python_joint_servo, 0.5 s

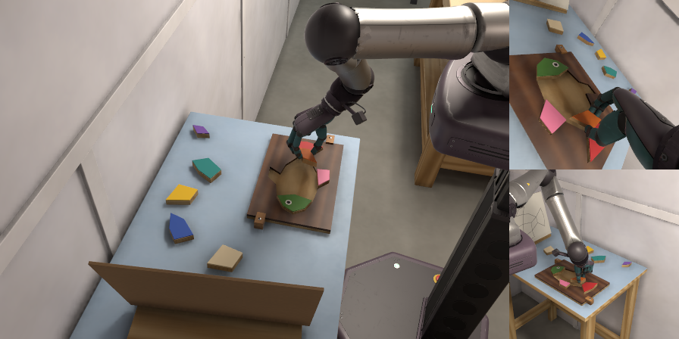R joints -33 86 -41 120 -36 -74 36, 418 13 54, 0 0 -100, 83 56 0, 23, tips 15 28 124, 23 67 125, 6 66 125, -10 43 56, -22 42 51. Torso joints 880. Base. Camera 204 923 909, 26 -66 -71, -92 -38 1
arm.servo_j([-0.573, 1.496, -0.722, 2.088, -0.630, -1.295, 0.625])
arm.gripper.move(0.023)
arm.move_thumb(0.015, 0.028, 0.124)
arm.move_index(0.023, 0.067, 0.125)
arm.move_middle(0.006, 0.066, 0.125)
arm.move_ring(-0.010, 0.043, 0.056)
arm.move_little(-0.022, 0.042, 0.051)
torso.move(0.880)
base.move(0.000, 0.000, 0.000)

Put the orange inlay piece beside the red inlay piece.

arm.servo_j([-0.563, 1.523, -0.705, 2.063, -0.612, -1.291, 0.613])
arm.gripper.move(0.008)
arm.move_thumb(0.016, 0.043, 0.120)
arm.move_index(0.022, 0.059, 0.123)
arm.move_middle(0.006, 0.059, 0.122)
arm.move_little(-0.021, 0.042, 0.051)
